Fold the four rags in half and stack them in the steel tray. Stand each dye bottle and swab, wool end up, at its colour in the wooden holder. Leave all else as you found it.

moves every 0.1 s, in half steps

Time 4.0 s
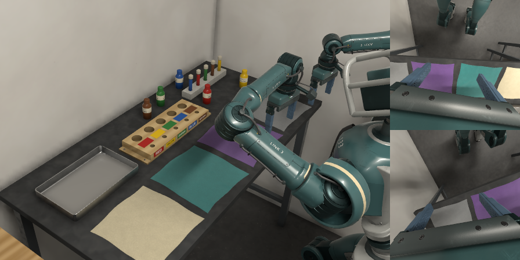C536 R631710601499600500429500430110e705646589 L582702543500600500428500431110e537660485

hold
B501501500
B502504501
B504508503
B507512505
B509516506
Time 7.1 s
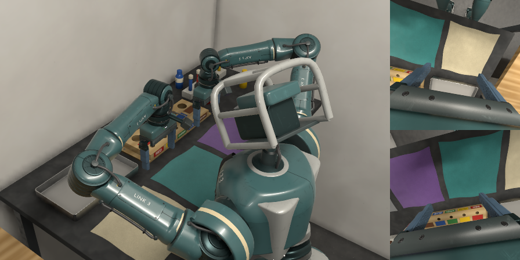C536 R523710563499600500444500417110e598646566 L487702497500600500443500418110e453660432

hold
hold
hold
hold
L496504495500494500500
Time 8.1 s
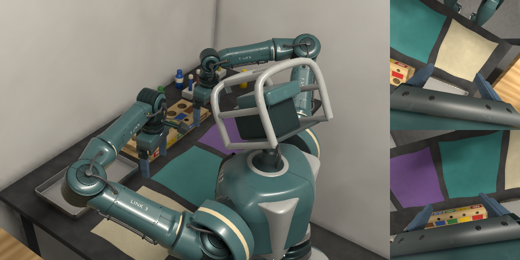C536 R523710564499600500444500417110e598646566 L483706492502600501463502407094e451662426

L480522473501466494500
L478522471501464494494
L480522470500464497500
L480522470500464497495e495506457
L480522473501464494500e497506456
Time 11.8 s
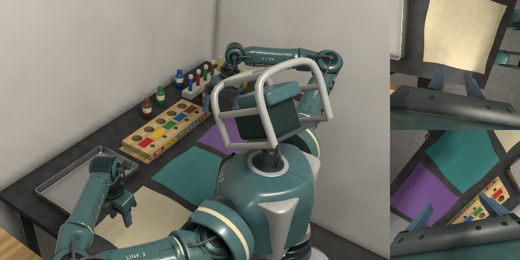C536 R536711576481598492408480466110e620662568 L463730462510598514581500441045e451679380

R516522507478544511500
R507526499475542511500
R496530493474540509500e522570510
R486532486471536506500e508576516
R475532476468532506500e495578519
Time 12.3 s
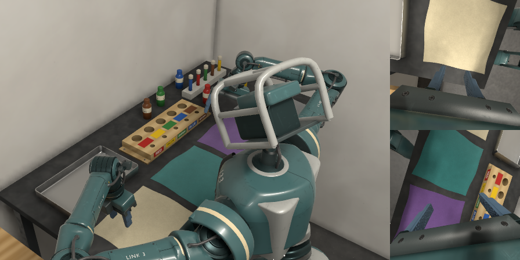C536 R537718575466591478406468510110e627681571 L463730462510598514581500441045e451679379

R465530467467530504500e485578523
R454524458469526500500e472578523
R448520450470520499500e456572529
R441514442472514495500e448560528
R438506435475510492500e431546529
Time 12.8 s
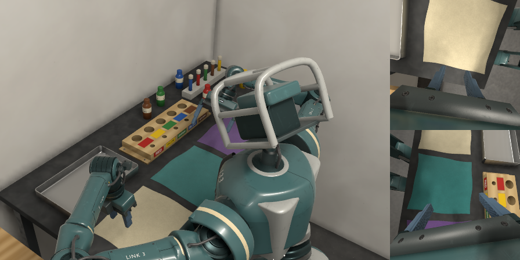C536 R524724563460582460411476539110e617701577 L463730462510599514581500441045e451679380

R438502429478508490500e421536527
R441498427484506487500e418524524
R444494424490504485500e414508522
R450492422494502484500e414494519
R458494425500502484500e418488514
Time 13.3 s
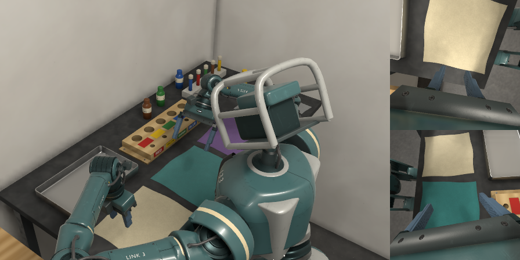C536 R508724542469581451411494546110e594706584 L463730462510599514581500441045e451679380

R467494429504502483500e415478508
R472494432509502482500e417468504
R477496438513504484500e425462500
R484500446514504486500e431458495
R488500455517506486500e441452492
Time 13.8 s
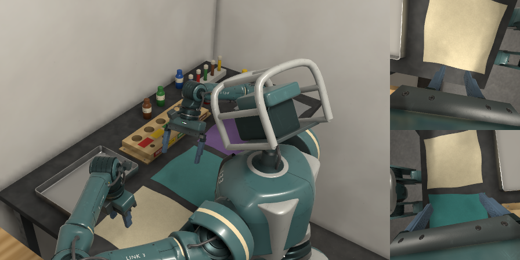C536 R501723523482589459412504548110e571697584 L463730462510599514581500441045e451679380

R491502464518506487500e447448490
R494504471518506490500e452456486
R496504477518508493500e463458487
R499504483516508494500e470460486
R498504488515506496500e474462485
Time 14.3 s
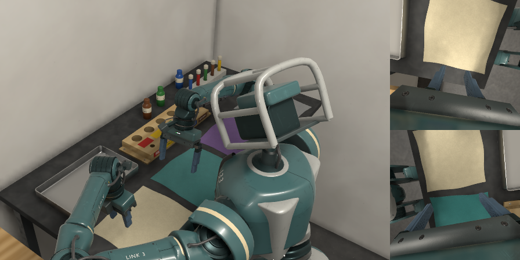C536 R500724516488596476417503555110e559685580 L463730462510599514581500441045e451679380

R498504491513506494500e476470486
R499502493510504497500e481480490
R500502497507502499500
R500502500504502499500
hold
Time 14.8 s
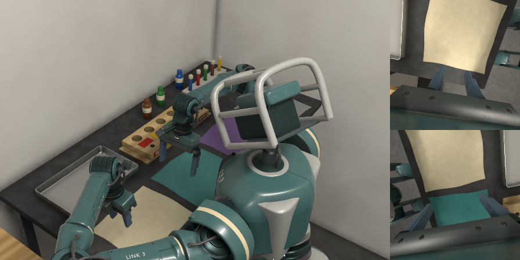C536 R499725514490598486419500558110e555679578 L463730462510599514581500441045e451679380

hold
hold
R499512496500500500493 L500510500
R495526491500500500480 L502522499502500499500
R491538486498498501500e486514496 L502532499
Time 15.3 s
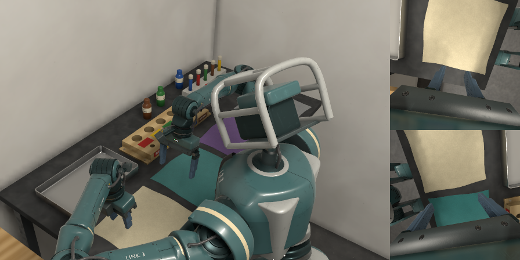C536 R499728513490598486419500558100e553681577 L463732462510598515581500441045e451680379

R492546484498498501477e489514499 L502538499502498499500
R492550484 L503542500
R492552484498500501482 L504542499
R490552485 L502542499502498499500
R490550485498498501483 L502542499
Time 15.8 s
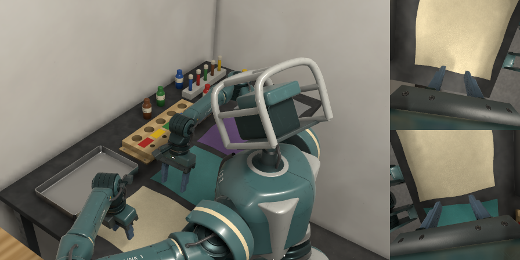C536 R496742509489598485418500558064e549686576 L463743462511598516582500443045e451684379

R490548482497498503500 L502542499502500499500
R492548484497500503489 L503540500502500499500
R491542486 L503532500
R494530490 L502526499
R498518494 L500518500e499498498
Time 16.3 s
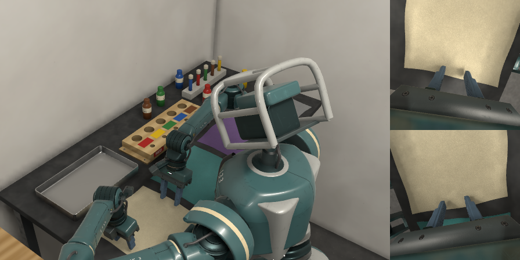C536 R494753505488598483418500557045e545693574 L464753462512598517582500443045e450688379

R499512498 L500510500
R500508500500498500500 L500506500
R500506500 L500508500
R500508500 L500508500
R500508500 L500508500
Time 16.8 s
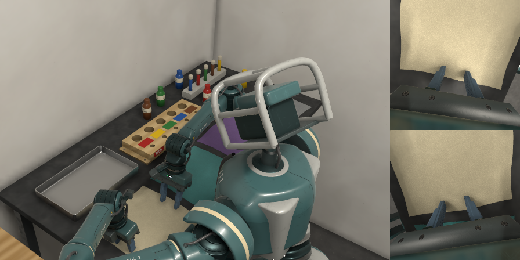C536 R494756505488598483418500557045e544695574 L464756462512598517582500443045e450688379

R500510500 L500508500
R500512500 L500510500
L500512500
hold
R500514500
hold
R500512500500500500497 L500512500502500499497
L500510500
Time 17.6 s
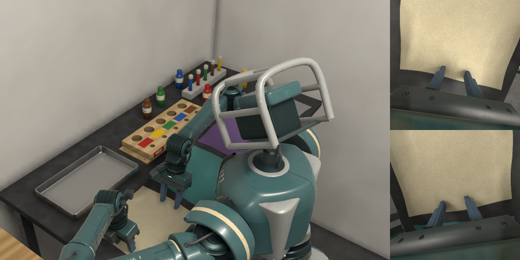C536 R494756505488598483418499557044e544695574 L464756462512598517582500443043e450688379

R500510500500500500494 L500508500500498500495
R498508501
L498506501
hold
hold
R498508501500500500495 L498506501500500500494
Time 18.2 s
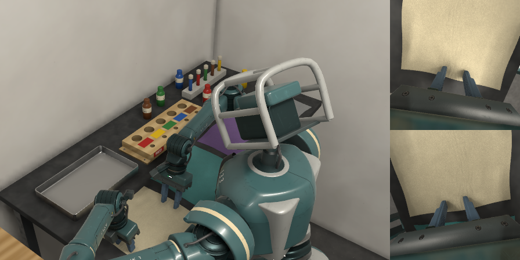C536 R494756504488598483418500557038e544695574 L464756462512598517583500444039e450689379

hold
R500508503500500500494 L500506500500500500495
hold
hold
R500508503502500499494 L499506498499500498494
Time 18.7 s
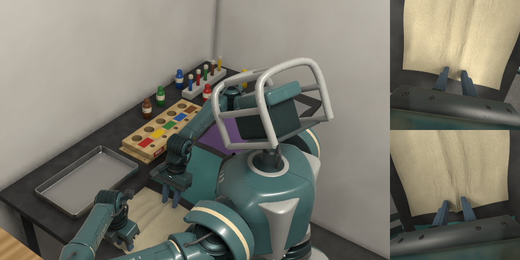C536 R494756504488598483417500556029e544695574 L464756462511598517582500443029e450688379

hold
hold
L500506500500500500500
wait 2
R498500501500500500500 L498500501
hold
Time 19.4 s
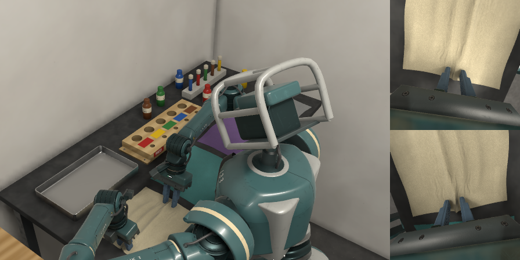C536 R494756505488598483417500556023e544695574 L464756462512598517582500443023e450689379

L500502500
hold
R500502500
hold
R500504500 L500504500
R500506500500500500495 L500506500500500500495
hold
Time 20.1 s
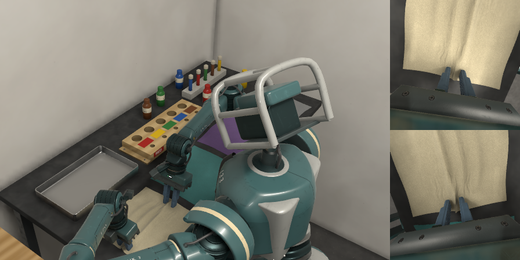C536 R494756505488598483417499556019e544695574 L464756462512598517582500443019e450689379

hold
hold
R500506500500500500494 L500506500500500500494
hold
hold
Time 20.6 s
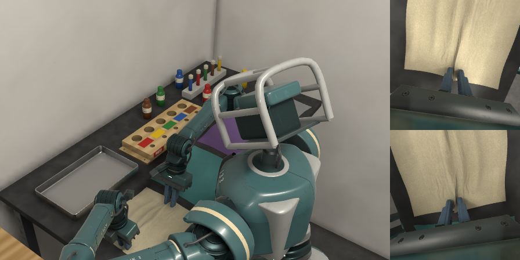C536 R494756504488598483417499556014e544695574 L464756462511598517582500443014e450689379

R498506501500500500496 L500506500500500500495
hold
R498506501500500500497
hold
R498506501502500499497 L498506501499500498497
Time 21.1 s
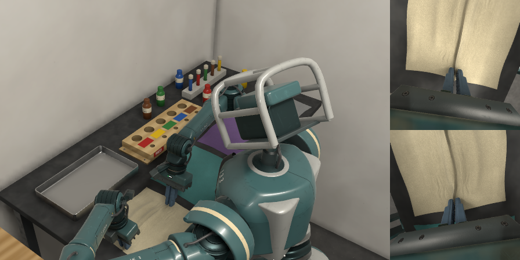C536 R494756505487598483417499556003e544695574 L464756462511598517582500443004e450689379

hold
R500506500500500500504 L499506498500500500504
R500506500500500500495 L499506498500500500495
hold
hold
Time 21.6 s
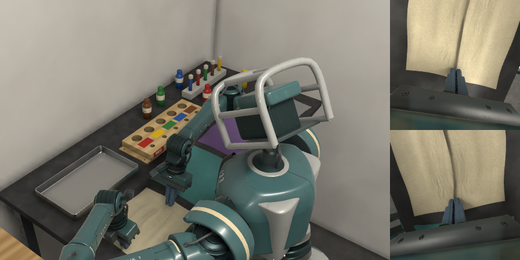C536 R494756505488598483417499556002e544695574 L464756462512598517582500443002e450689379

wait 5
R500496500499500498500 L499496498
R500484500 L499484498
R498470501 L498468501
R500460503 L498458501
R500454503500502500500 L498452501
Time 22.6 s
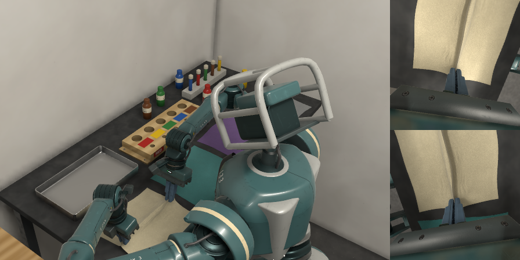C536 R494750505488598483417500556002e545692574 L464750462512598517582500443002e451687378

R498448501 L500448500501500502500
R500444503501500502500 L498444501
R498444504 L497444503501500502500
R498444504501500502500 L497444505503500503500e504476499
R495446504503500503500 L497444505503500503500
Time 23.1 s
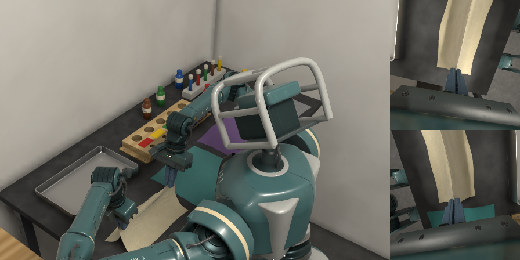C536 R493734505487598483418498557002e546684574 L463734462510598519582503443002e452682377

R494448505 L495448504503500503500
R494452505503502503500 L494454505
R491458508504502505500 L489458509503500503500
R486462512504500505500 L485460513502500506500
R477466519504500505500 L477466519504500507500
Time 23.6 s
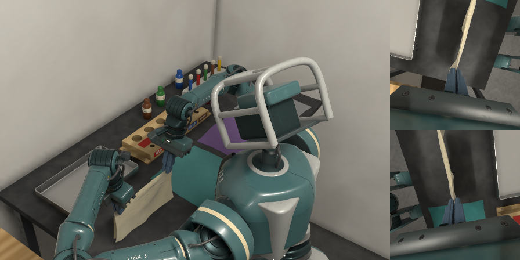C536 R491721507483598486418494557002e547678573 L461721464506598521582507443002e452677379

R469468526505500506500e502482496 L469468526505500506500
R466474528505500506500e501482494 L465474529505500506500
R463478528504500505500 L463478528504500505500
R468484524504500505500 L468484524504500505500
R477490519 L476490518e499488514
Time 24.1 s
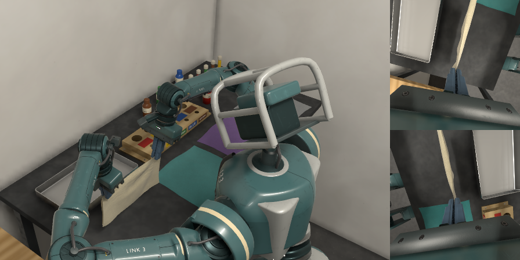C536 R482714514478597490419488557002e546674572 L452714471502597525581513443002e450675384

R488496510 L488494510
R497498503 L495498504500500503500
hold
hold
hold
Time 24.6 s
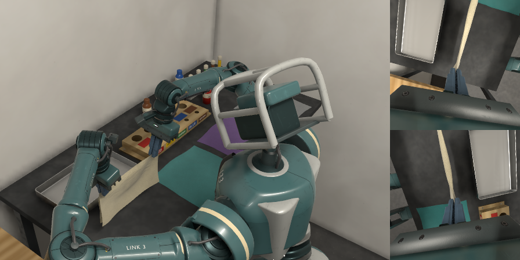C536 R480714516478597490419487557002e546674572 L450714473501597525581514443002e450673385

hold
hold
hold
hold
hold
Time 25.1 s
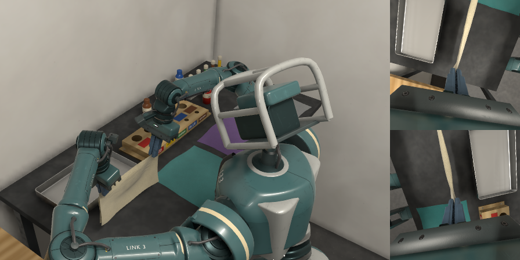C536 R480714516478597490419487557002e546674572 L450714473501597525581514443002e450673385

hold
hold
hold
hold
hold
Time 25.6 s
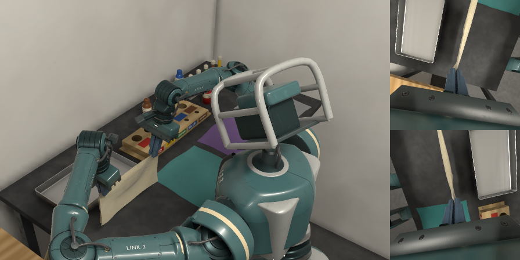C536 R480714516478597490419487557002e546674572 L450714473501597525581514443002e450673385

hold
hold
hold
hold
hold
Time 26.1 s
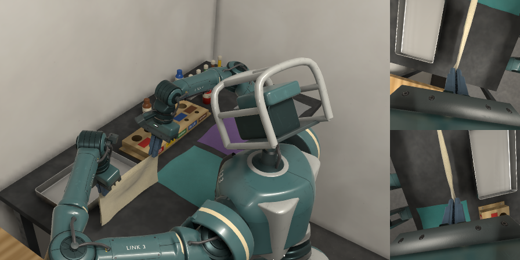C536 R480714516478597490419487557002e546674572 L450714473501597525581514443002e450673385

R492500506501500502500 L492500506
R485500513503500503500 L485500513501500502500
R478500518503500503500 L478500518503500503500
R475500520501502504500 L474498522504500505500
R471500527502502506500 L469498526504502505500
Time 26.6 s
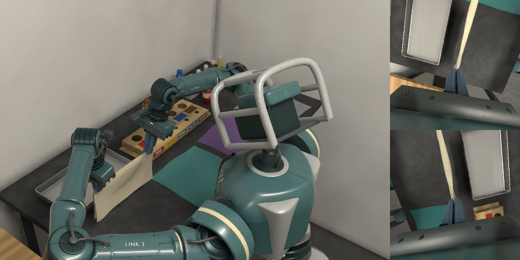C536 R476714519475597492419484557002e545675572 L446714476499596526581516444002e449673388

R466500531504500505500 L465500529504502505500
R460500533504500505500 L460500533504500505500
R457500536505500506500 L457500536504500507500
R454500538505500506500 L454500538504500507500
R452498540505500506500 L451500538505500506500
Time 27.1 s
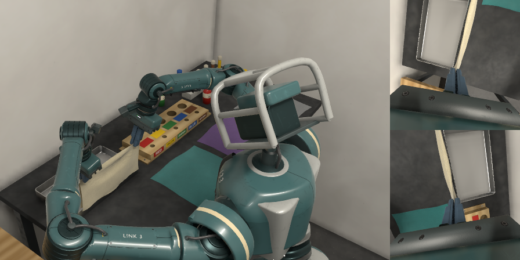C536 R463713530470595496421478556002e543676570 L433713487494595530579522443002e447673397

R451500541505502506500 L450500539505500506500e495494535
R450500539505502509500 L451500541505500506500
R451500541504500507500 L451498541504500507500
R451500541505500506500 L448500541504500507500
R450500539504500505500 L447500539504500505500
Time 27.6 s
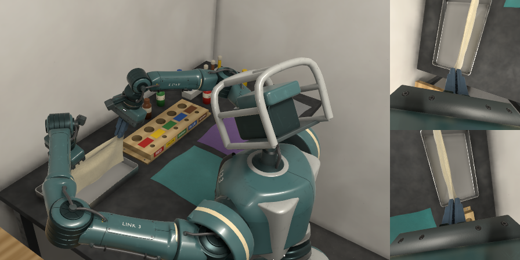C536 R451713540465594499422472556002e538678567 L420713497490594533578528444002e445673408

R448502541504500505500 L447502539504500505500
R446504542504500505500 L448502541502500506500
R448504541504500505500 L450504539502500506500
R454506538 L453506537504500505500
R457506533503500503500 L456506534504500505500
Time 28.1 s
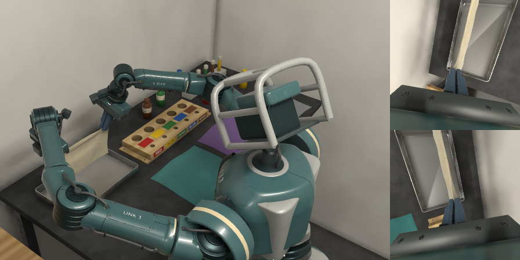C536 R435715552462593501423468555002e530680561 L405714509487592536577533445002e445675422

R462506529504500505500 L462506529
R469508526 L468510524
R475516520 L474516519
R479522515 L480522514
R485522513 L485522510
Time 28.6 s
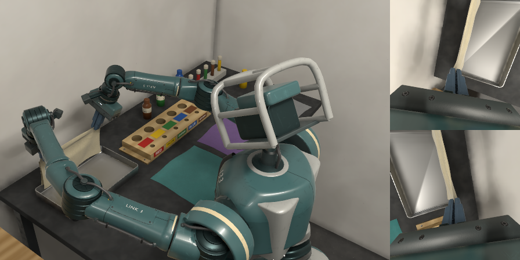C536 R428718557460592502424466555002e523682554 L398718514486592536576533445002e446679433

R491518508 L489518509
R497512505 L494510505501500502500
hold
hold
R500498500
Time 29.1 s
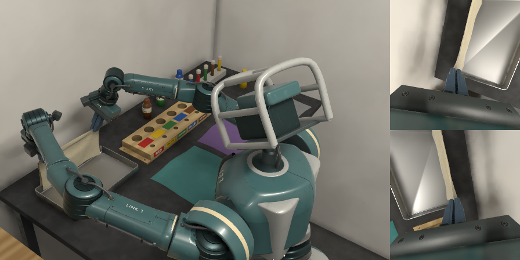C536 R427721558460592503424465555002e522684553 L396721516485592537576534445002e447680434

L500500500
hold
hold
hold
hold
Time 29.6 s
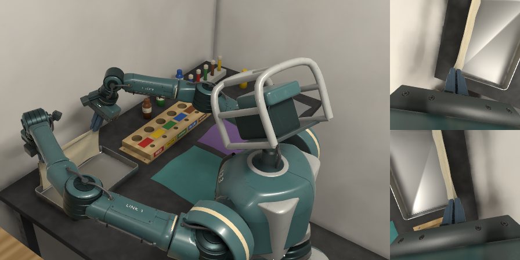C536 R426721558460592503424465555002e522683553 L396721516485592537576534445002e447680434

hold
hold
hold
R500506500 L500506500
R500512500 L502512499498500501500
R502518499 L502520499
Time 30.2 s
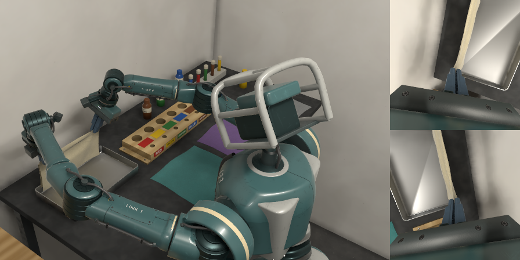C536 R426722558460592503424465555002e522684553 L396722515485592536576534445002e446681434

R505522496 L503524497
R508526494 L508526494500498500500
R511526491 L511526491
R517524489 L514524488
R519522489 L518524487
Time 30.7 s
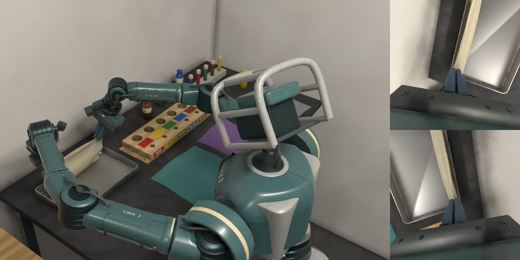C536 R429728556460592503424465555002e525687558 L399729514484592536577534446002e445683429

R520522486 L520522486
R518524485 L518522485e494500477
R518522487 L520522486e495500478
R518520487 L520520486e497500474
R520520486 L520520486
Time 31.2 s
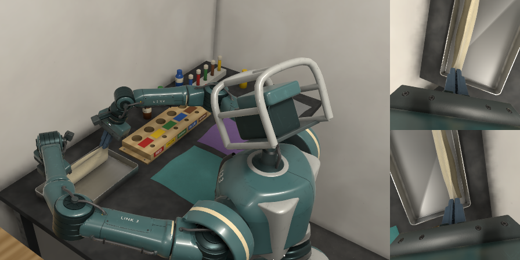C536 R435735552460592503424465555002e530690563 L405736509484592536577534446002e443684422

R521522485 L517520486
R520522486 L518522485
R520522486 L520522486500502500500
R520520486 L520520486
R520520486e511498509 L520520486
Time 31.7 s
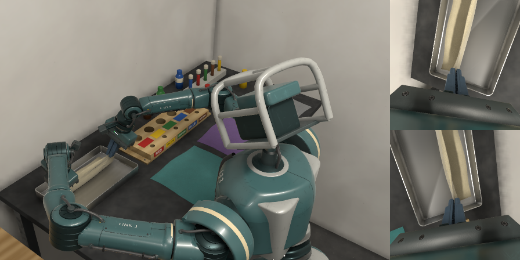C536 R440741548460592503424465555002e534692567 L410741506485592536576534445002e443685416

R520520486 L520522486
R518520485 L520522486
R520522486 L518520485
R518520487 L518522485
R518520487 L520522486
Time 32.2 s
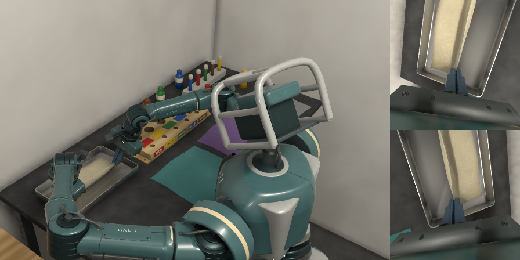C536 R446747544460592503424465555002e537693569 L415747502484592536576534445002e442687411

R518522487 L518522487
R518520487 L517520489
R515518487 L514516488
R511514491 L511514491
R509510495 L508510494
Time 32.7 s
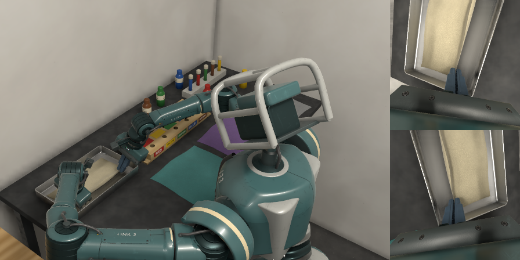C536 R450752541461592503424466555002e539695571 L419752499484592536576534445002e442688407

L505506496
hold
hold
R500500500
R500500500500500500510 L500500500500500500510
R500500500500500500508 L500500500500500500508
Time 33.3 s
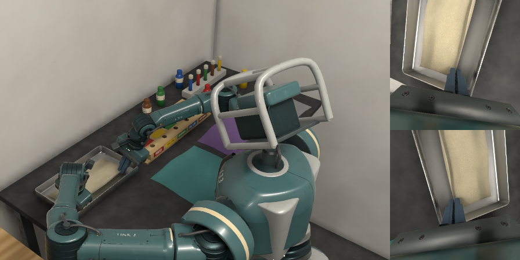C536 R450752541461592503424466555004e540695571 L420753498485592536576534445007e442689407

hold
hold
R500500500500500500507 L500500500500500500507
hold
hold
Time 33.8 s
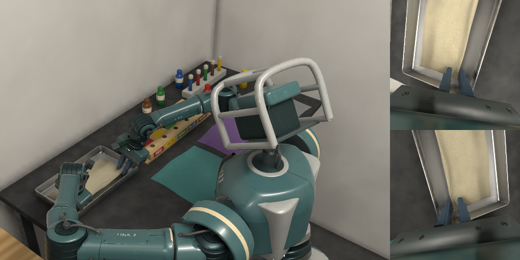C536 R450752541461592503424466555015e540695571 L420753498485592536576534445017e442689407

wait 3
R500498500 L500498500
R505490496 L506490498
R509478492500500500505 L510478494500500500505
R512464490499500498500 L512464490499500498500
R517456489497500497506 L515454487497500497506
